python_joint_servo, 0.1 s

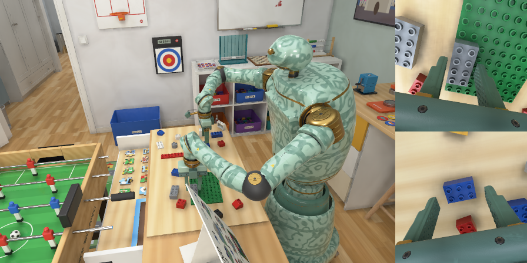R joints 99 51 -96 119 -129 100 -145, 462 -213 64, 1 0 -100, 5 -100 0, 64. L joints 79 28 -68 91 109 -122 7, 559 137 46, 2 0 -100, -100 4 -2, 39. Torso joints 199. Base. Camera 603 981 780, -7 -87 -49, -99 11 -4
right.servo_j([1.736, 0.898, -1.669, 2.082, -2.250, 1.740, -2.535])
right.gripper.move(0.064)
left.servo_j([1.387, 0.487, -1.192, 1.594, 1.898, -2.127, 0.117])
left.gripper.move(0.039)
torso.move(0.199)
base.move(0.000, 0.000, 0.000)

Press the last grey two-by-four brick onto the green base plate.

right.servo_j([1.735, 0.898, -1.669, 2.080, -2.250, 1.739, -2.536])
left.servo_j([1.424, 0.473, -1.192, 1.558, 1.940, -2.151, 0.103])
